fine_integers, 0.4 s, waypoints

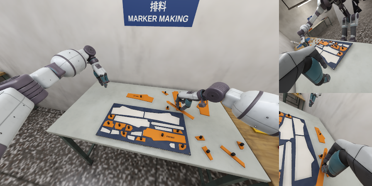R 736 -174 97, 6 5 -100, 69 72 8, 1, tips 21 42 153, 25 71 155, 9 55 81. L 785 424 175, -4 -7 -100, 43 90 -7, 13, tips 21 -35 154, 23 -81 155, 9 -54 92. Base. Camera 219 17 604, 76 15 -63, 20 -98 0
73590,-17411,9731,11532,28787,1033,123,2108,4158,15291,2460,7124,15487,900,5519,8120,78526,42381,17470,-6841,-30418,1122,1270,2104,-3463,15353,2328,-8123,15493,892,-5422,9249,0,0,0

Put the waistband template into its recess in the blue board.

65032,-11602,9297,4048,31032,1243,0,2203,4750,15189,2538,6547,15322,900,5472,8142,78532,42395,17419,-6841,-30415,1113,1266,2098,-3474,15353,2322,-8111,15492,809,-5430,9206,-14,-6,2
